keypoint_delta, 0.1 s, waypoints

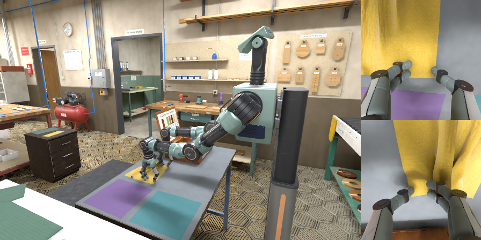R -109 640 1285, -5 100 -5, -90 -2 43, 25, tips 0 -22 146, 12 19 147, -12 20 147. L -187 640 1095, 1 100 8, 90 2 -43, 39, tips 0 30 146, 12 -25 147, -12 -28 147. Base. Camera 1458, 0 24 97, 100 0 0

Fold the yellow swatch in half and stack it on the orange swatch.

R500506501485499505517500490t500506500i500495500m500494500 L501506499480500509518501491t500487500i500512500m500502500 B501500500
